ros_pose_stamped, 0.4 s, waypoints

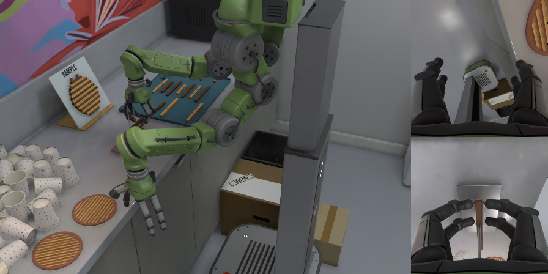R 500 109 72, 0 3 -100, -100 0 0, 18, tips 18 -17 131, 18 17 130, -18 17 131, -18 -17 131. L 251 518 42, 0 0 -100, 87 -50 0, 126, tips 18 74 147, 18 -74 147, -18 -74 147, -18 74 147. Base. Camera -308 1288 940, 34 -75 -56, -92 -40 -3
right_pose: {position: {x: 0.5004, y: 0.1094, z: 0.0719}, orientation: {x: -0.707, y: 0.707, z: 0.012, w: 0.011}}
right_gripper: {position: 0.0180}
right_thumb: {thumb_x: 0.0184, thumb_y: -0.0174, thumb_z: 0.1308}
right_index: {index_x: 0.0184, index_y: 0.0166, index_z: 0.1303}
right_middle: {middle_x: -0.0184, middle_y: 0.0172, middle_z: 0.1312}
right_ring: {ring_x: -0.0184, ring_y: -0.0173, ring_z: 0.1311}
left_pose: {position: {x: 0.2513, y: 0.5178, z: 0.0425}, orientation: {x: 0.865, y: 0.501, z: -0.001, w: 0.001}}
left_gripper: {position: 0.1261}
left_thumb: {thumb_x: 0.0184, thumb_y: 0.0740, thumb_z: 0.1466}
left_index: {index_x: 0.0184, index_y: -0.0741, index_z: 0.1465}
left_middle: {middle_x: -0.0184, middle_y: -0.0741, middle_z: 0.1465}
left_ring: {ring_x: -0.0184, ring_y: 0.0741, ring_z: 0.1465}
base: {forward: 0.0000, left: 0.0000, turn_left: 0.000}

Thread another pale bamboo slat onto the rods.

right_pose: {position: {x: 0.4609, y: -0.0320, z: 0.0658}, orientation: {x: -0.707, y: 0.707, z: 0.008, w: 0.008}}
right_thumb: {thumb_x: 0.0184, thumb_y: -0.0173, thumb_z: 0.1309}
right_index: {index_x: 0.0184, index_y: 0.0167, index_z: 0.1302}
right_middle: {middle_x: -0.0184, middle_y: 0.0177, middle_z: 0.1312}
right_ring: {ring_x: -0.0184, ring_y: -0.0177, ring_z: 0.1310}
left_pose: {position: {x: 0.2511, y: 0.5173, z: 0.0428}, orientation: {x: 0.865, y: 0.501, z: 0.000, w: 0.001}}
base: {forward: -0.0001, left: 0.0000, turn_left: 0.000}
